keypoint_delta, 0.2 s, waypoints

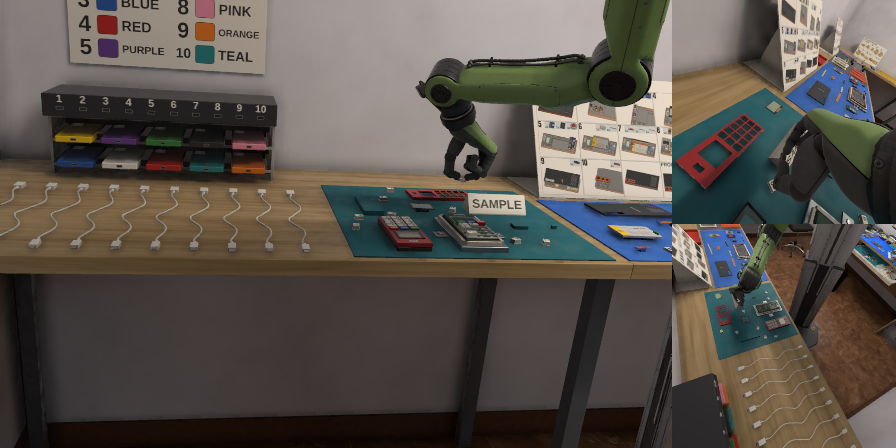R 274 297 1230, -12 99 10, 93 8 35, 4, tips 18 33 107, 19 59 108, 7 44 65, -10 43 57. Base. Camera 355, 2 31 95, 100 -7 0

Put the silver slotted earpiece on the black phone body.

R492501477499498511493498501t500502498i501496498m500500500r500500500 B500500500
